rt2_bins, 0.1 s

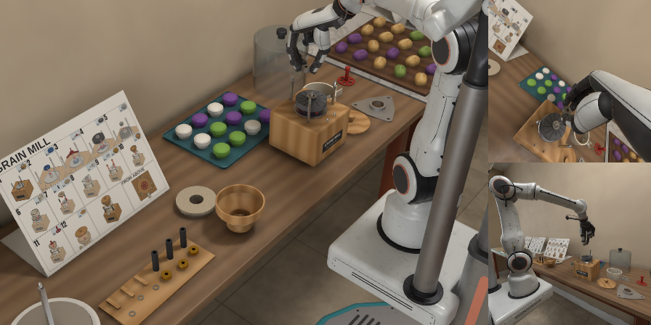R 514 -154 282, 0 0 -100, 99 15 1, 17, tips 22 48 176, 34 87 178, 9 86 178, -15 61 80, -31 59 72. Base. Camera -419 1211 1275, 50 -59 -63, -76 -65 1

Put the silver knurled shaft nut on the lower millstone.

0 127 125 125 129 128 141 251 128 128 128 128 128 128 128 128 128 128 128 128 128 128 128 128 128 128
